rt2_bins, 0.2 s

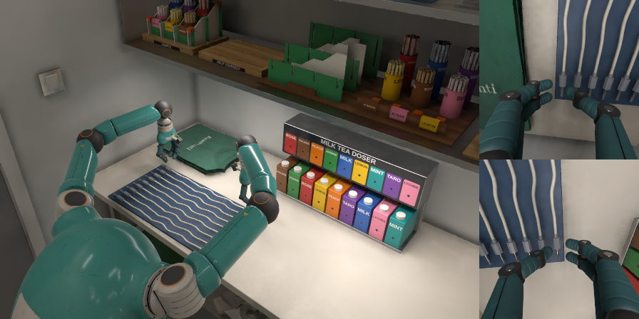R 619 -29 74, 5 -7 -100, 100 1 5, 19, tips 0 -18 146, 12 18 146, -12 18 146. L 611 413 75, 6 6 -100, -100 -3 -6, 19, tips 0 19 145, 12 -18 146, -12 -18 146. Base. Camera -341 -795 1060, 63 54 -55, 65 -76 0

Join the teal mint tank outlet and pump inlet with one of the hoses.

0 128 128 125 128 128 128 216 128 128 128 128 128 128 128 128 128 128 128 125 128 128 128 216 128 128 128 128 128 128 128 128 128 128 128 128
